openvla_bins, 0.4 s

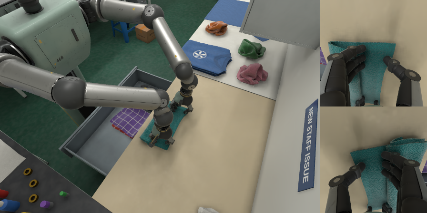R 9 166 854, -1 54 84, -87 -42 26, 36, tips 0 -27 145, 23 25 147, 0 26 146, -23 25 147. L 113 16 957, -7 55 83, 87 44 -21, 38, tips 0 31 144, 23 -25 147, 0 -25 147, -23 -26 147. Base. Camera 1592, -4 -59 -81

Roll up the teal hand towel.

128 129 128 128 128 128 71 128 130 128 128 128 128 128 128 129 128 128 128 128 128 128 128 128 128 63 128 121 127 128 129 127 128 129 127 128 131 127 128 128 128
